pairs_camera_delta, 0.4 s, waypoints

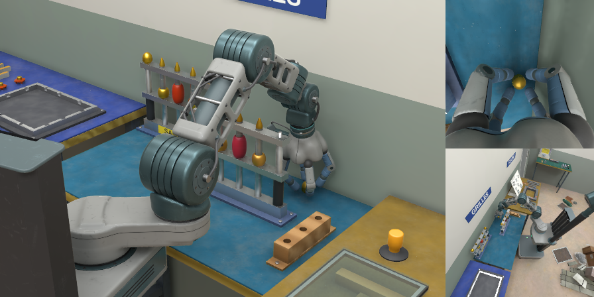R 215 87 1767, 14 80 58, 99 -16 -2, 39, tips 0 -29 157, 29 0 157, 0 29 157, -29 0 157. Base. Camera 1709, -1 -89 -45

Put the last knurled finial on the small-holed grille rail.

position x=+0 y=+3 z=+3 rotation rx=+0.1 ry=+0.0 rz=-0.1 grip=-13 thumb thumb_x=+0 thumb_y=+6 thumb_z=+0 index index_x=-8 index_y=+0 index_z=+0 middle middle_x=+0 middle_y=-8 middle_z=+0 ring ring_x=+7 ring_y=+0 ring_z=+0 | base forward=+0 left=+0 turn_left=+0.0
